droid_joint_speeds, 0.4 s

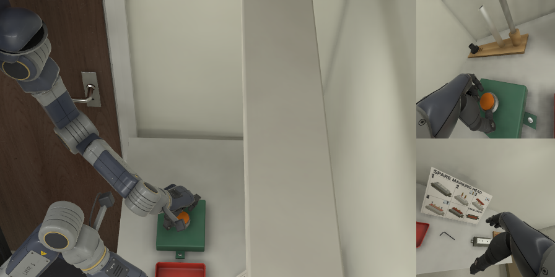R joints 17 64 -28 93 24 -112 22, 566 -174 402, 0 0 -100, 100 0 0, 96, tips 15 -12 123, 21 106 124, 4 106 125, -13 107 122, -28 104 102. L joints 14 19 -40 79 -25 -96 92, 482 217 48, 0 1 -100, -33 -94 -1, 31, tips 16 -15 108, 16 -79 108, 6 -44 74, -10 -40 66, -21 -39 59. Torso joints 735. Base. Camera 918 -650 1664, -24 56 -79, 91 42 2

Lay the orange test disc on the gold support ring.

[0.00, 0.00, 0.00, 0.00, 0.00, 0.00, 0.00, 0.00, 0.000, 0.000, 0.000, 0.000, 0.000, 0.000, 0.000, 0.000, 0.000, 0.000, 0.000, 0.000, 0.000, 0.000, 0.000, 0.00, 0.00, 0.00, -0.02, 0.00, 0.02, 0.01, 0.73, -0.001, -0.011, -0.005, 0.000, 0.012, -0.002, 0.000, 0.000, 0.000, 0.000, 0.000, 0.000, 0.000, 0.000, 0.000, 0.000, 0.000, 0.000, 0.000]
